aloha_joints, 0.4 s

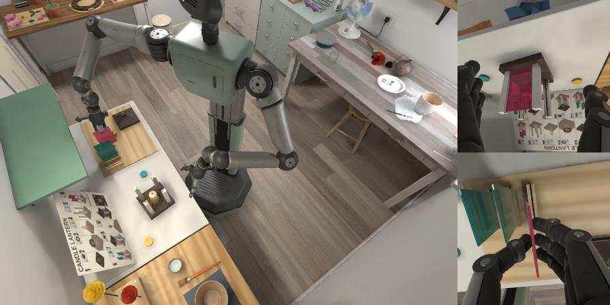R joints 86 93 -117 108 -54 -15 -136, 360 -546 975, 13 -8 -99, -54 -84 0, 0, tips 0 -9 144, 23 6 147, 0 6 147, -23 7 146. L joints 24 41 -57 124 -55 -52 -14, 403 46 969, 35 -36 -86, 76 65 4, 126, tips 0 76 145, 23 -74 147, 0 -74 147, -23 -74 147. Torso joints 922. Base. Camera 819 434 2105, -49 -21 -84, -44 90 3
[0.413, 0.712, -0.993, 2.160, -0.963, -0.915, -0.242, 1.00, 0.000, 0.076, 0.145, 0.023, -0.074, 0.147, 0.000, -0.074, 0.147, -0.023, -0.074, 0.147, 1.509, 1.624, -2.036, 1.890, -0.948, -0.268, -2.375, 0.00, 0.000, -0.009, 0.144, 0.023, 0.006, 0.147, 0.000, 0.006, 0.147, -0.023, 0.007, 0.146, 0.922, 0.000, 0.000, 0.000]

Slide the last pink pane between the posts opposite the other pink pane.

[0.415, 0.710, -0.992, 2.156, -0.965, -0.912, -0.242, 1.00, 0.000, 0.076, 0.145, 0.023, -0.074, 0.147, 0.000, -0.074, 0.147, -0.023, -0.074, 0.147, 1.501, 1.642, -1.958, 2.212, -1.184, -0.385, -1.827, 0.00, 0.000, 0.005, 0.137, 0.023, -0.003, 0.143, 0.000, -0.002, 0.143, -0.023, 0.000, 0.144, 0.922, 0.000, 0.000, 0.000]
